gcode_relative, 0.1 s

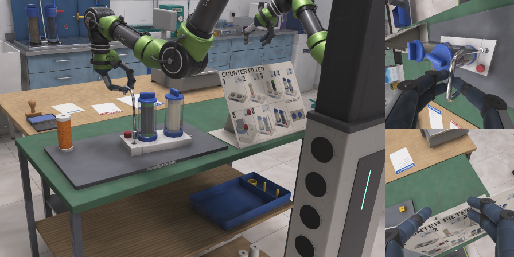R 512 -247 367, 55 -16 -82, -28 -96 0, 55, tips 0 -37 145, 12 35 146, -12 35 146. L 557 287 238, -9 -61 -79, 7 78 -62, 4, tips 0 11 145, 12 -9 146, -12 -10 145. Base. Camera -613 861 605, 75 -55 -37, -58 -82 4

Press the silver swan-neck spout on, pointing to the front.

T1 G91 G1 X0.0 Y0.0 Z0.0 A0.0 B0.0 C0.0 S55.5
T2 G91 G1 X1.6 Y1.0 Z0.9 A0.0 B0.0 C0.0 S0.0
